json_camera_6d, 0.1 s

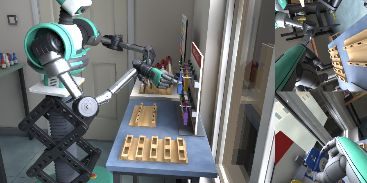R 184 -49 1139, 96 27 0, -10 33 -94, 30, tips 15 16 124, 15 77 126, 6 45 62, -11 42 56, -22 42 51. L 56 -51 1353, 40 78 -49, 88 -17 45, 4, tips 15 -33 124, 16 -61 126, 7 -43 74, -10 -41 66, -21 -39 60. Base. Camera 583, 0 -94 -33
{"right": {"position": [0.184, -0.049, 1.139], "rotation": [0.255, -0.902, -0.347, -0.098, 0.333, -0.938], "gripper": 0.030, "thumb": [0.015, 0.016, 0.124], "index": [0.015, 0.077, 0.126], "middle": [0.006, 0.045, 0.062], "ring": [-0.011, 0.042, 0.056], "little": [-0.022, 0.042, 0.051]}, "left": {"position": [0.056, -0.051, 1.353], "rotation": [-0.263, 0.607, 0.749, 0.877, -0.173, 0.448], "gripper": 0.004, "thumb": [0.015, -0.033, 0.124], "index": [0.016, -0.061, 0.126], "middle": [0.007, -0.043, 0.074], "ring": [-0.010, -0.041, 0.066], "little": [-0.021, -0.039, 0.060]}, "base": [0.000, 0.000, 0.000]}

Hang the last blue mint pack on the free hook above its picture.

{"right": {"position": [0.193, -0.047, 1.139], "rotation": [0.256, -0.903, -0.346, -0.097, 0.332, -0.938], "gripper": 0.015, "thumb": [0.016, 0.030, 0.122], "index": [0.016, 0.062, 0.123], "middle": [0.006, 0.044, 0.063], "ring": [-0.011, 0.043, 0.056], "little": [-0.022, 0.042, 0.051]}, "left": {"position": [0.056, -0.051, 1.353], "rotation": [-0.263, 0.607, 0.749, 0.877, -0.173, 0.448], "gripper": 0.005, "thumb": [0.015, -0.033, 0.124], "index": [0.015, -0.060, 0.126], "middle": [0.007, -0.043, 0.075], "ring": [-0.010, -0.041, 0.065], "little": [-0.021, -0.039, 0.060]}, "base": [0.000, 0.000, 0.000]}
